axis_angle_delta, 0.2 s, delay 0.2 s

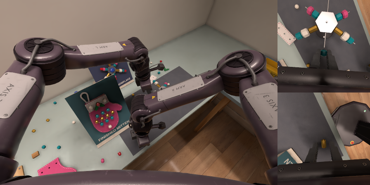R 330 -3 828, 0 0 -100, -96 -27 0, 30. L 562 -41 918, 3 -26 -97, -99 -14 0, 15. Base. Head 2 54. Camera 130 2 1508, 58 2 -82, 3 -100 0

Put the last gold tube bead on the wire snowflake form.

right position: 0.0 0.0 -1.4; rotation: 0.97 0.14 -0.20 0.2
left position: 0.2 -1.2 -0.1; gripper: 0.0
base: 0.0 0.0 0.0
